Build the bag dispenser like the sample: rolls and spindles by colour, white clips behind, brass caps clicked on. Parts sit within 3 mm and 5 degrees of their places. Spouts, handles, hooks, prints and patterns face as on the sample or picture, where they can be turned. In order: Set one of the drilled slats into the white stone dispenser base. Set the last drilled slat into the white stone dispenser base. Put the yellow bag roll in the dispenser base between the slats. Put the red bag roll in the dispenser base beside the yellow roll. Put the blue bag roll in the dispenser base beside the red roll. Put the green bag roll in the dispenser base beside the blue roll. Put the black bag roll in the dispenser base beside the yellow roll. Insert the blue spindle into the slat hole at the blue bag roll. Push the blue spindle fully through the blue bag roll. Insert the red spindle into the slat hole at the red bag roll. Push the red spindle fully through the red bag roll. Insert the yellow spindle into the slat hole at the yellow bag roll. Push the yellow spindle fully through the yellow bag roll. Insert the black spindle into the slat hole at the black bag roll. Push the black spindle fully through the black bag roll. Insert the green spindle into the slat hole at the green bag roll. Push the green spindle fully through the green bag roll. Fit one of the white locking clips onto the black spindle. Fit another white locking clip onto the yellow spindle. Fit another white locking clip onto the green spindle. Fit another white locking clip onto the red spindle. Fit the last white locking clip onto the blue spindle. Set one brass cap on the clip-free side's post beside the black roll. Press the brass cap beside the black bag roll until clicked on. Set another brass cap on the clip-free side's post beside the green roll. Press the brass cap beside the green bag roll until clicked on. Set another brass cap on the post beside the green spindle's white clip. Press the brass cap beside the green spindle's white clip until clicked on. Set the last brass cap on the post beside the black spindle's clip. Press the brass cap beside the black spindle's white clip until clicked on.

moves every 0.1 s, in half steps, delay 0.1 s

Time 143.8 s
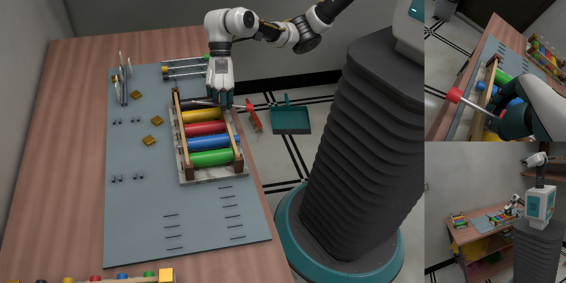C546 R510669453499600500508500400005t515537624i524556625m507556625r490543556l478542551e572648510

R518496492500478500500
R511498496501488498500
hold
R503496500
hold
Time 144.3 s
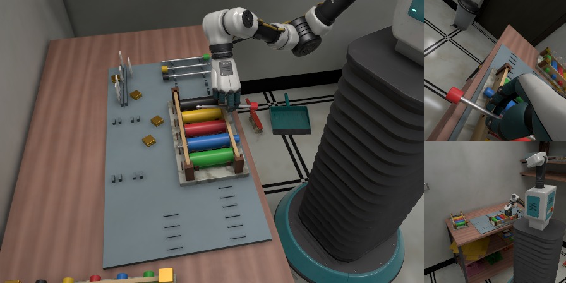C546 R513669452500600500518500402005t515537624i524556625m507556625r490543556l478542551e571648508

hold
R523500498
R547504498500502497500
R574508500501502493500
R591510502502502491500
R598518500502504491500
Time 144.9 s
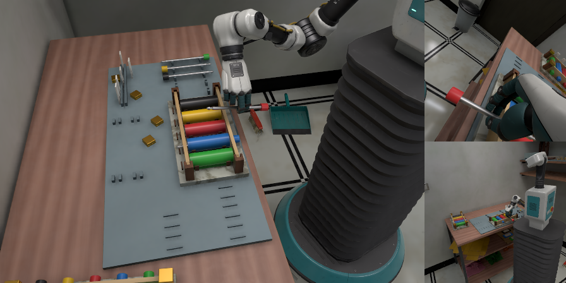C546 R528671452504600501517501401005t515537624i524556625m507556625r490543556l478542551e580651512

R593528499499504492500
R568542498500502494500
R538552499
R515550497501500498500
R504540498
